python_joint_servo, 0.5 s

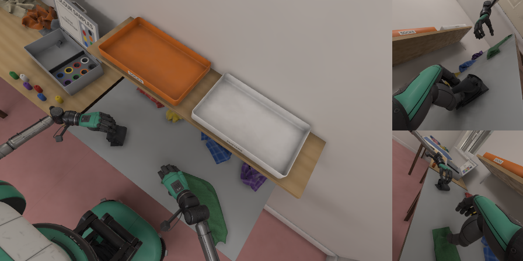R joints 72 68 -81 123 100 -29 -32, 430 -75 123, 12 32 -94, 32 88 34, 60, tips 15 9 124, 21 84 125, 4 85 125, -13 85 122, -28 86 110. L joints -1 52 -2 88 138 -57 -98, 466 285 39, 36 -59 -73, -38 62 -69, 8, tips 17 -35 124, 22 -59 127, 6 -59 126, -13 -58 123, -30 -59 110. Torso joints 223. Base. Camera 322 -179 978, 38 15 -91, 58 -81 11
right.servo_j([1.255, 1.192, -1.407, 2.140, 1.743, -0.504, -0.563])
right.gripper.move(0.060)
right.move_thumb(0.015, 0.009, 0.124)
right.move_index(0.021, 0.084, 0.125)
right.move_middle(0.004, 0.085, 0.125)
right.move_ring(-0.013, 0.085, 0.122)
right.move_little(-0.028, 0.086, 0.110)
left.servo_j([-0.012, 0.904, -0.042, 1.541, 2.414, -0.998, -1.715])
left.gripper.move(0.008)
left.move_thumb(0.017, -0.035, 0.124)
left.move_index(0.022, -0.059, 0.127)
left.move_middle(0.006, -0.059, 0.126)
left.move_ring(-0.013, -0.058, 0.123)
left.move_little(-0.030, -0.059, 0.110)
torso.move(0.223)
base.move(0.000, 0.000, 0.000)

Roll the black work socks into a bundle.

right.move_little(-0.027, 0.086, 0.109)
left.servo_j([-0.029, 1.012, -0.068, 1.624, 2.337, -0.907, -1.596])
left.gripper.move(0.037)
left.move_thumb(0.015, -0.020, 0.124)
left.move_index(0.021, -0.073, 0.126)
left.move_middle(0.004, -0.072, 0.126)
left.move_ring(-0.012, -0.073, 0.121)
left.move_little(-0.028, -0.074, 0.109)
